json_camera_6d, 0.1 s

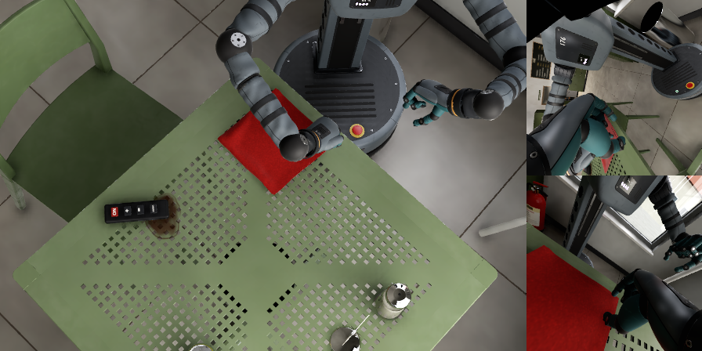R 132 -82 1906, 1 30 95, 72 -67 20, 20, tips 15 23 124, 15 71 125, 6 44 74, -10 40 66, -21 39 60. L 348 -146 1842, -48 48 73, 42 86 -29, 20, tips 15 -23 124, 15 -71 125, 6 -43 74, -10 -40 66, -22 -39 60. Camera 2541, 2 -33 -94
{"right": {"position": [0.132, -0.082, 1.906], "rotation": [-0.697, -0.682, 0.220, 0.717, -0.667, 0.203], "gripper": 0.020, "thumb": [0.015, 0.023, 0.124], "index": [0.015, 0.071, 0.125], "middle": [0.006, 0.044, 0.074], "ring": [-0.010, 0.040, 0.066], "little": [-0.021, 0.039, 0.060]}, "left": {"position": [0.348, -0.146, 1.842], "rotation": [0.772, -0.167, 0.613, 0.419, 0.859, -0.294], "gripper": 0.020, "thumb": [0.015, -0.023, 0.124], "index": [0.015, -0.071, 0.125], "middle": [0.006, -0.043, 0.074], "ring": [-0.010, -0.040, 0.066], "little": [-0.022, -0.039, 0.060]}}

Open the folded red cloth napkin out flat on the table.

{"right": {"position": [0.131, -0.080, 1.915], "rotation": [-0.697, -0.683, 0.220, 0.717, -0.666, 0.204], "gripper": 0.019, "thumb": [0.015, 0.022, 0.124], "index": [0.014, 0.071, 0.125], "middle": [0.006, 0.043, 0.075], "ring": [-0.010, 0.040, 0.067], "little": [-0.021, 0.039, 0.060]}, "left": {"position": [0.348, -0.146, 1.842], "rotation": [0.773, -0.168, 0.612, 0.419, 0.859, -0.294], "gripper": 0.020, "thumb": [0.015, -0.022, 0.124], "index": [0.015, -0.071, 0.125], "middle": [0.006, -0.043, 0.074], "ring": [-0.010, -0.040, 0.067], "little": [-0.022, -0.039, 0.060]}}
